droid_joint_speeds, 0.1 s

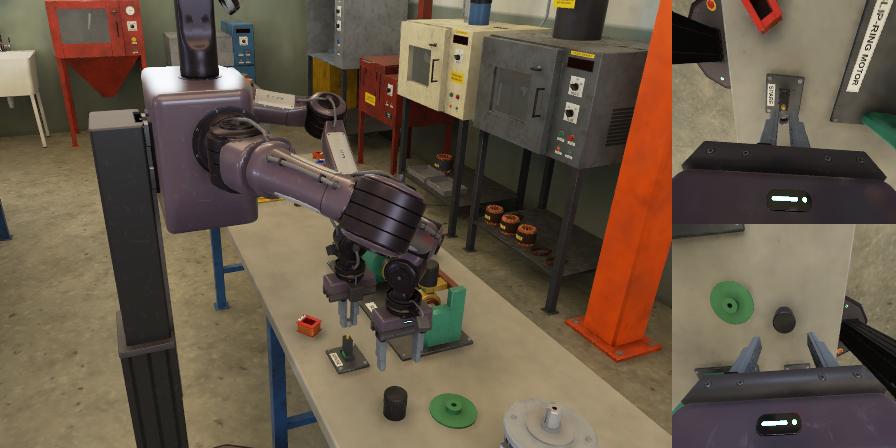R joints 90 68 -123 117 -61 -14 -135, 353 -305 141, 0 0 -100, -100 0 0, 66. L joints 83 -11 -119 86 -62 -5 98, 327 -106 113, 0 0 -100, 100 0 0, 15. Torso joints 854. Base. Camera -99 -1091 850, 34 84 -42, 93 -36 1

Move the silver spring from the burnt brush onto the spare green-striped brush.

[0.00, 0.00, 0.00, 0.00, 0.00, 0.00, 0.00, 0.40, -0.01, 0.00, -0.01, -0.01, 0.01, -0.01, -0.01, 0.91, 0.000, 0.000, 0.000, 0.00]
